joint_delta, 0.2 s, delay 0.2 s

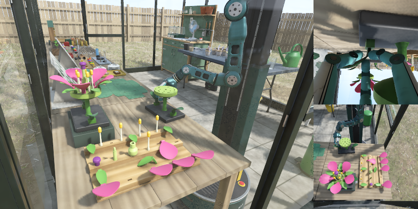R joints 61 -14 114 10 -54 -113, 354 -237 66, 79 5 -60, 21 91 35, 12, tips 0 -15 152, 13 8 151, -10 6 150. Torso joints 687. Base. Camera 992 646 509, -53 -74 -41, -83 56 4

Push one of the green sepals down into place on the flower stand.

R680528532619387315511t500495501i505502501m494504502 B500500500
